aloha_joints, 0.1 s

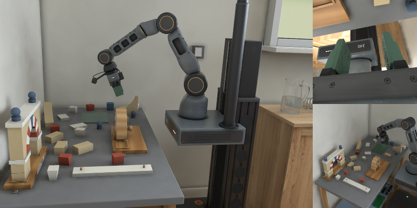R joints 15 22 104 -4 74 -11, 422 -112 178, -36 2 -93, -5 -100 0, 54. Torso joints 466. Base. Camera 504 1375 510, -18 -95 -25, -98 17 5
[0.264, 0.391, 1.820, -0.076, 1.289, -0.185, 0.57, 0.466, 0.000, 0.000, 0.000]

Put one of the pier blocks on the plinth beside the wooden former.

[0.316, 0.556, 1.776, -0.117, 1.259, -0.202, 0.57, 0.466, 0.000, 0.000, 0.001]
